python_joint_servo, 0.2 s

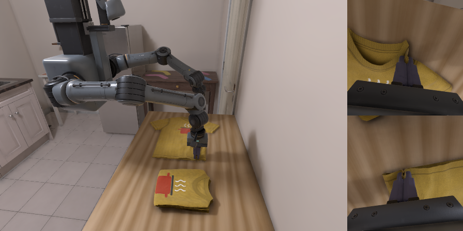R joints 101 17 -124 68 -64 21 53, 606 -178 20, 0 0 -100, -100 0 0, 5. L joints 101 20 -125 68 -64 21 50, 606 208 20, 0 0 -100, 100 0 0, 4. Torso joints 493. Base. Camera 592 -886 624, -12 87 -47, 99 13 -2
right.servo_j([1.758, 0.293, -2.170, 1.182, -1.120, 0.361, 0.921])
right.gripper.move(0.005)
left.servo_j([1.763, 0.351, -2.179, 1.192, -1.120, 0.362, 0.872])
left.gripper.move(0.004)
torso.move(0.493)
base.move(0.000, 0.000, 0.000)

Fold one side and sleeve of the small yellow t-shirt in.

right.servo_j([1.784, 0.296, -2.162, 1.188, -1.146, 0.377, 0.915])
right.gripper.move(0.000)
left.servo_j([1.789, 0.353, -2.171, 1.196, -1.146, 0.378, 0.866])
left.gripper.move(0.000)
